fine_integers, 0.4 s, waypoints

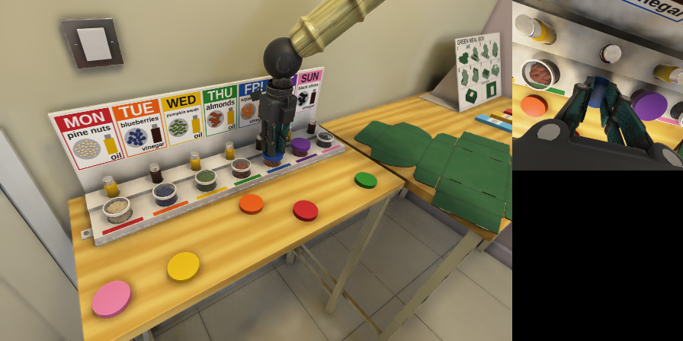R 754 -195 934, 0 0 -100, -26 -97 0, 22. Base. Camera 389 299 1328, 51 -60 -62, -73 -68 5
75388,-19516,93428,-31129,4090,9,2187,0,0,0

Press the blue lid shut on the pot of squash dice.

73906,-18821,94934,-31101,4087,12,2184,18,1,-3
